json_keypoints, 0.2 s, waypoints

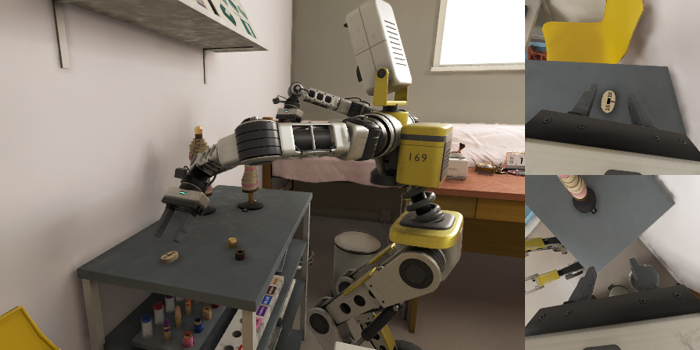R 521 -167 239, 6 33 -94, 98 -17 0, 60. L 393 555 67, -10 70 -71, 99 14 0, 53. Base. Camera -234 1014 391, 58 -78 -23, -81 -59 0
{"right": {"points": [513.8, -207.2, 351.7, 481.5, -160.3, 238.8, 560.0, -174.1, 238.8]}, "left": {"points": [405.0, 471.3, 151.8, 429.5, 560.4, 66.9, 356.7, 550.5, 67.2]}, "base": [0.0, 0.0, 0.000]}

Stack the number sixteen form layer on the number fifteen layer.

{"right": {"points": [514.4, -208.7, 351.4, 482.1, -161.6, 238.6, 560.7, -175.1, 238.6]}, "left": {"points": [404.1, 471.1, 111.7, 429.5, 560.1, 26.9, 356.7, 550.8, 27.2]}, "base": [0.0, 0.1, 0.000]}
